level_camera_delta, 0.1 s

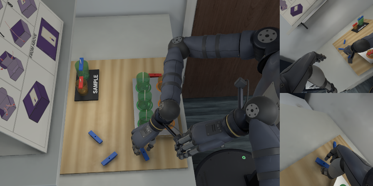R 10 1105 521, 0 100 0, -90 0 -44, 13, tips 15 27 124, 15 66 125, 6 43 74, -10 40 66, -21 39 60. L 163 796 392, 0 100 0, 100 0 1, 96, tips 15 12 123, 21 -106 124, 4 -106 125, -13 -107 122, -28 -104 102. Camera 1140, 0 81 58, 100 0 0

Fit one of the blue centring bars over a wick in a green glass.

R501510500500500500495t500504500i500496500m500500500r500500500l500500500 L500500500
